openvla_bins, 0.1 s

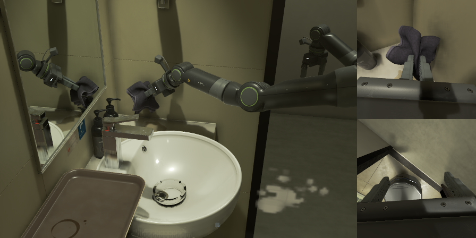R 598 -185 1815, 0 86 52, 82 -30 49, 110. L -112 -102 1562, -61 29 73, 62 -41 67, 11. Camera 1704, 0 -86 -52

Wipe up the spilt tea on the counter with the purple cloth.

128 128 128 128 128 128 255 128 128 128 128 128 128 14
